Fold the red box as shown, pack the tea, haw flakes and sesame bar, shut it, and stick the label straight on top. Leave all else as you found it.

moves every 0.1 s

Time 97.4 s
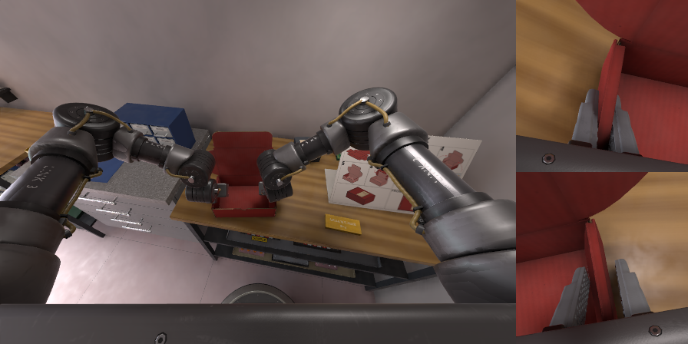C550 R516645353501583556600497502029e558549331 L460647351499584555600500502009e409555326 E500550

R497503500501500490493
hold
R500502501501501499500
R499502501500501500493
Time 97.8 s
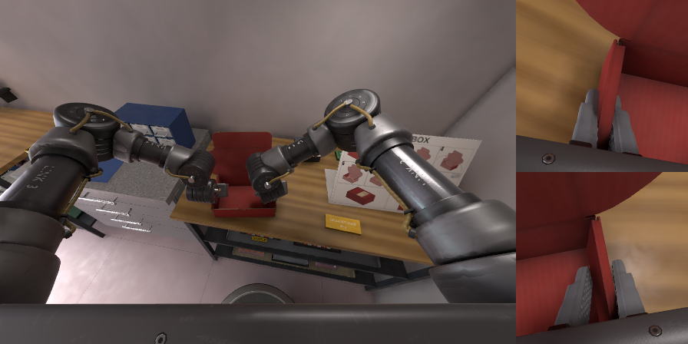C550 R515646353510583556599486502023e551550330 L459647351499584555600500502009e409555327 E500550

R498502501501500500493
hold
R497502501501500500493
hold
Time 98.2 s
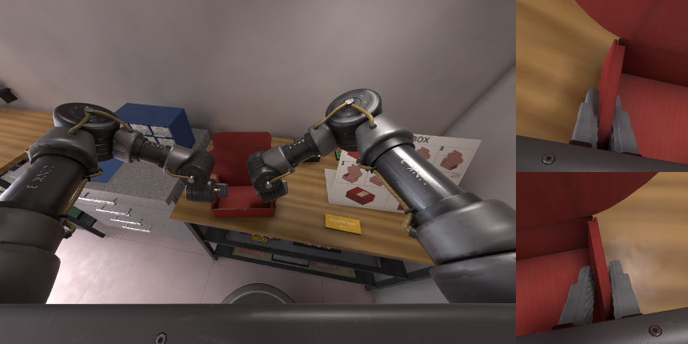C550 R515646353510583555599487502018e552549331 L459647351499584555600500502009e409554327 E500550

hold
R498502501501500501493
R499501501501500506500
R501500501501501509500
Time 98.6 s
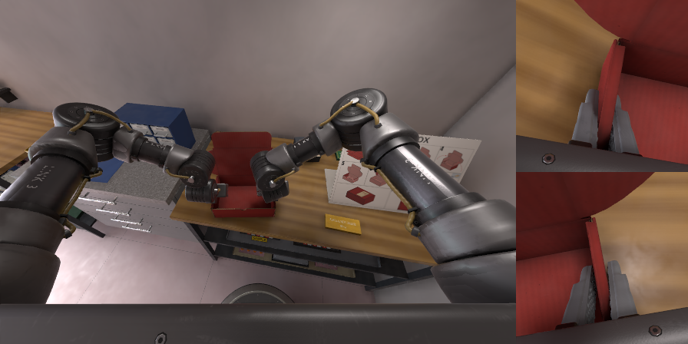C550 R515645353505583556600492503013e556549331 L459647351499584555600500502009e409554327 E500550

R502499501500501509495
R502498501500501506500
R501498501501500502497
hold
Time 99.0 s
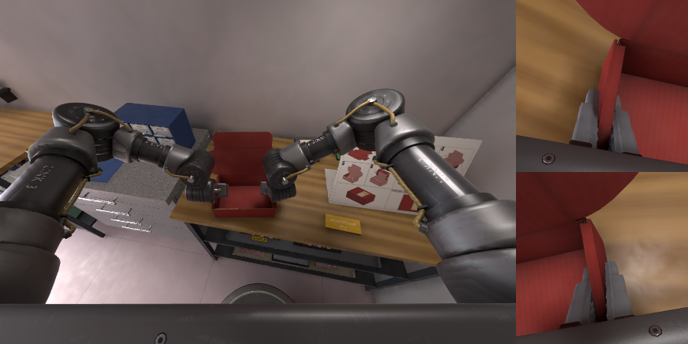C550 R516645352497583555600502502009e563550331 L460646351499584555600500501009e409554326 E500550

R500498501501500500497
R500499501500500501497
hold
hold
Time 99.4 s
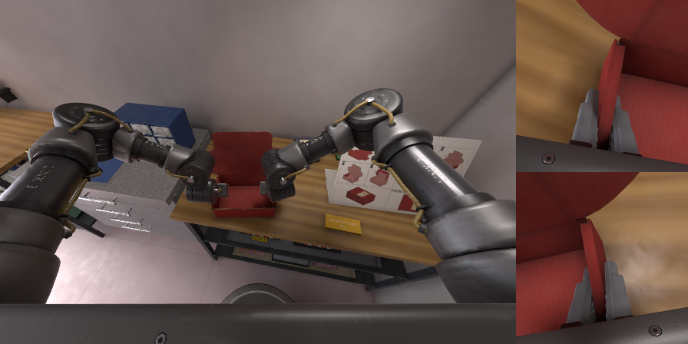C550 R516645353499583555600500502009e563550331 L460646351499583555600499502009e409554326 E500550

R500501500501500501500
R500504500501500500500
R500507500
R500509500
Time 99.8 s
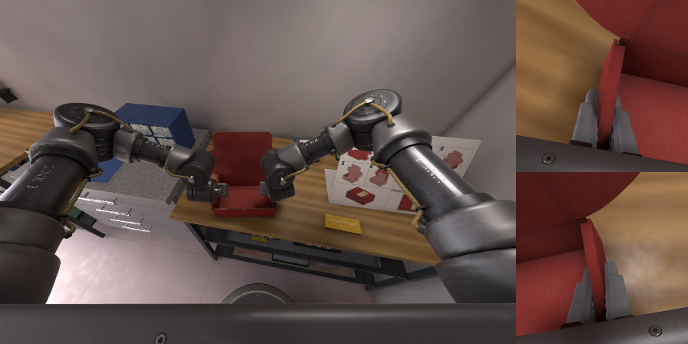C550 R516646353499583555600500502009e562550332 L460647351499584555600500502009e409555327 E500550

R500512500
R500514500
R500516500
R500517500e495509499
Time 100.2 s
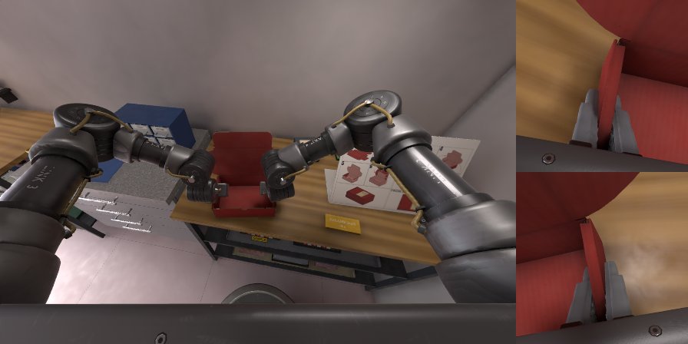C549 R516646354499583556600500502009e563551332 L460647351499584555600500502009e409555327 E500550

Re496510499
hold
hold
hold
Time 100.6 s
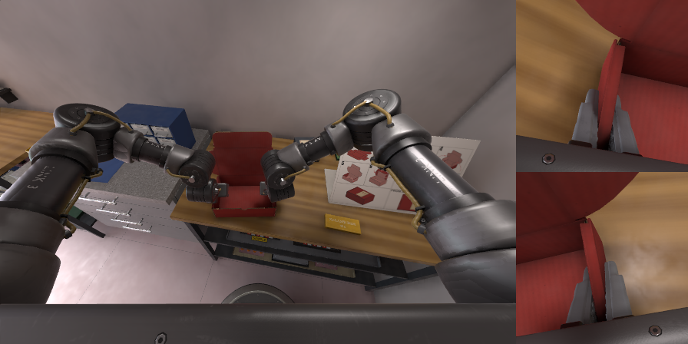C549 R516646354499583556600500502009e562550332 L460647351499584555600500502009e409555327 E500550

R500514500500500500504
R500512500
hold
R501509501
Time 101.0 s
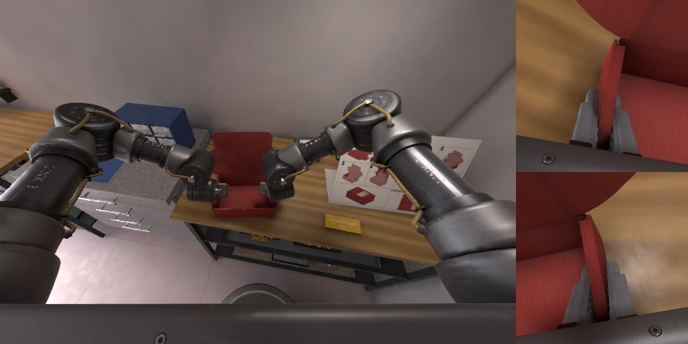C550 R516647353498584554600500502013e562550332 L460647351499584555600500502009e409555327 E500550

R501509501
R501510502
R501510502
hold
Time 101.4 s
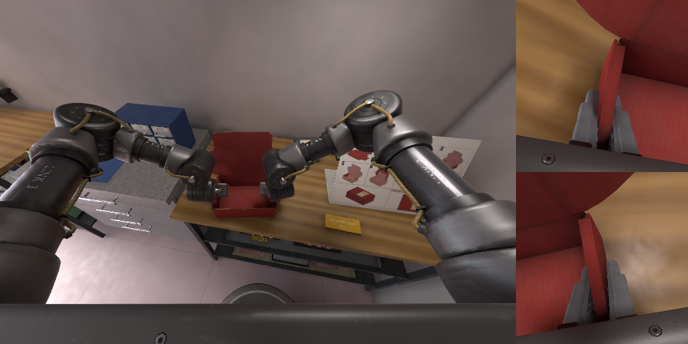C550 R516647353498585553600500502013e563551332 L460647351499584555600500502009e409555327 E500550

hold
R501502502
R501496502504501500497
R501495502
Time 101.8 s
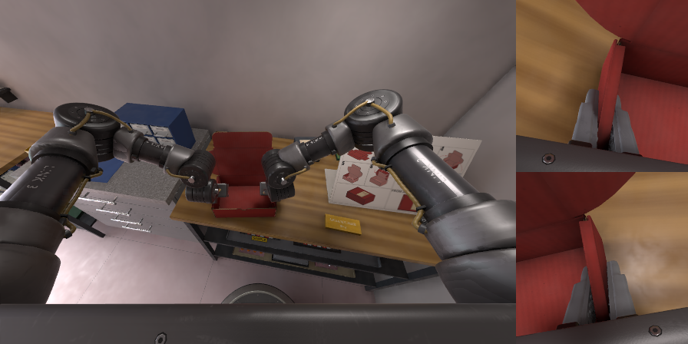C550 R516646353498584554600501502013e563550331 L460647351499584555600500502009e409555326 E500550

hold
R500500501501500499497
hold
R500500501501500500500
hold
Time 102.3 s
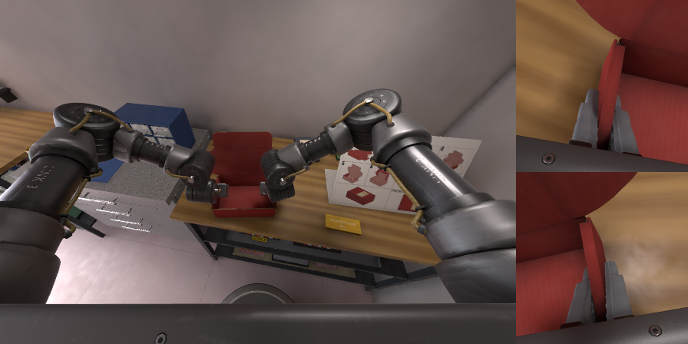C550 R516646353499583555600500502009e562550331 L460647351499583555600500502009e409555326 E500550

R500504501
R500507501
R500509500
R500511500
